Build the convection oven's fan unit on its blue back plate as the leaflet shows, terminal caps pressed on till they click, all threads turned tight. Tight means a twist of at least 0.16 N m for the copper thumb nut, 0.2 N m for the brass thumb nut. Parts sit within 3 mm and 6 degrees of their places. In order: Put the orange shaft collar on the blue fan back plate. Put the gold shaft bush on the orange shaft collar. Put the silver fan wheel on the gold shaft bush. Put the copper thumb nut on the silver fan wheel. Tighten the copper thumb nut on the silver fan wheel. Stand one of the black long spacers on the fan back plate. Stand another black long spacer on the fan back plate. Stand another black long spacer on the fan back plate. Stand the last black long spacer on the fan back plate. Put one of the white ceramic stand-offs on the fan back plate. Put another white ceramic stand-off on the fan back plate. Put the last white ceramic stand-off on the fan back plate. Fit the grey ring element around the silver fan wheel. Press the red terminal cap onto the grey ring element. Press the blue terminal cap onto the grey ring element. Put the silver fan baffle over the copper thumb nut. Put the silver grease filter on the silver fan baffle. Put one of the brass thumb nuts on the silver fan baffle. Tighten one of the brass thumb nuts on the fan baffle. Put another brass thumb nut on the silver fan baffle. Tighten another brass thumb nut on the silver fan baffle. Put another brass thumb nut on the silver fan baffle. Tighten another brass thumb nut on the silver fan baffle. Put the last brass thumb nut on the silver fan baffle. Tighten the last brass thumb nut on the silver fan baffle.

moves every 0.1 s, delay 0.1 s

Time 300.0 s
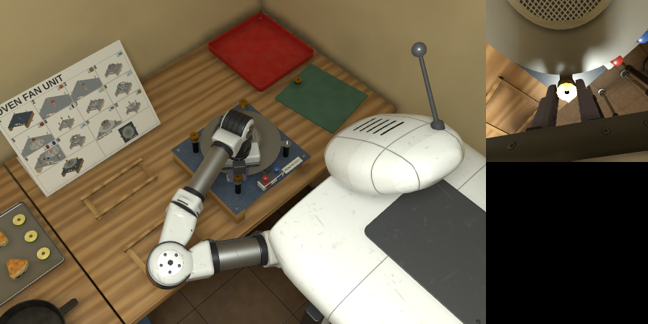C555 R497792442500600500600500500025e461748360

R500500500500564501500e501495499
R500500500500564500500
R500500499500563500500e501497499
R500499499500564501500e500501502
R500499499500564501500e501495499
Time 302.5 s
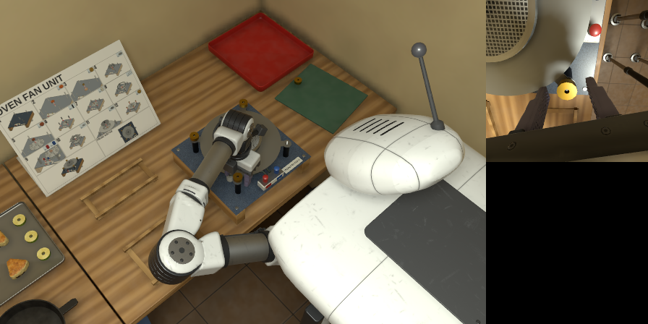C555 R497792442500600500589500455052e467729357

R500500500500436500500e499501500
R500500500500436500500e500500500
R500500500500436500500e499502500
R500500500500436500500e500499500
R500500500500436500500e499502500
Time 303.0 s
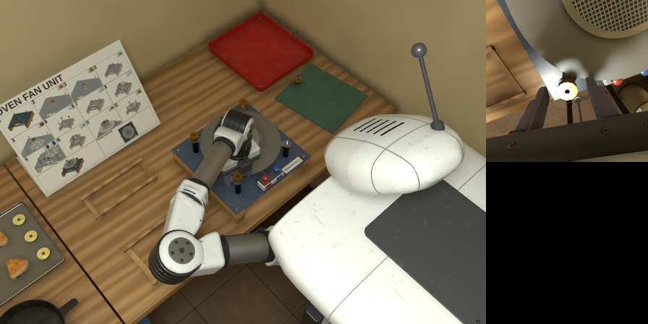C555 R497792442500600499579500561052e467730357

R500500500500437500500e500499499
R500500500501437500500e500501499
R500500500500436500460e501496499
R500500500500436499460e501498500
R500500501500440500460e503491499
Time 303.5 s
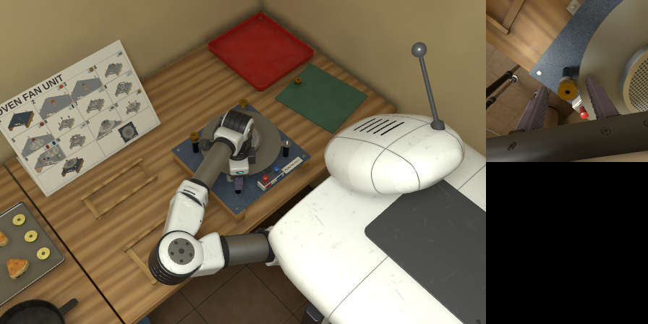C555 R497792442500600500479500598052e467730357

R500500500500461500460
R500500500500484500464
R500500500
hold
hold
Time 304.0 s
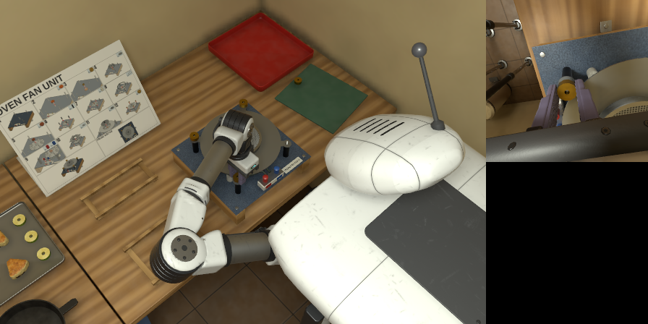C555 R497792442500600500429500571024e468727357

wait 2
R500500500500525500500
R500500500500550500500
R500500500500563500500e488531504
R501500500500564500500
R501500500500564500500
